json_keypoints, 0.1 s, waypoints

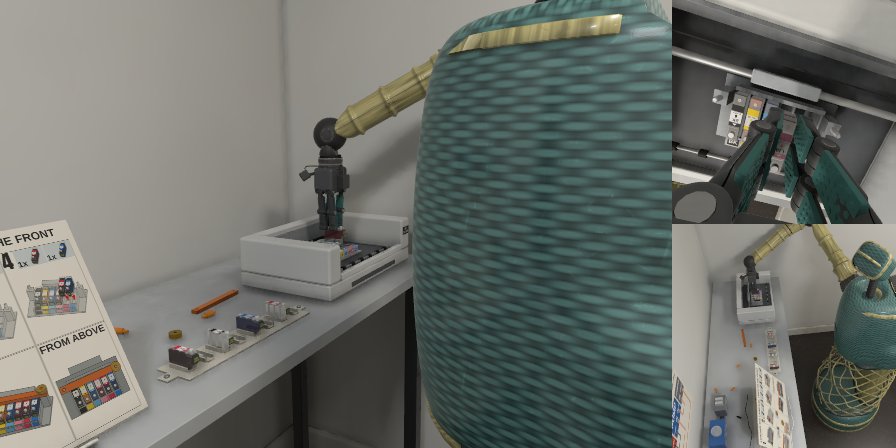R 703 -485 132, 1 1 -100, 6 -100 -1, 14. Base. Camera -109 667 409, 56 -81 -20, -82 -57 -2
{"arm": {"points": [701.8, -485.7, 252.5, 701.6, -468.0, 132.6, 703.5, -501.5, 132.3]}, "base": [0.0, 0.0, 0.000]}

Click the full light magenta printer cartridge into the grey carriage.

{"arm": {"points": [702.5, -484.6, 240.1, 702.3, -473.9, 120.2, 703.4, -493.8, 120.1]}, "base": [0.2, 0.0, -0.001]}
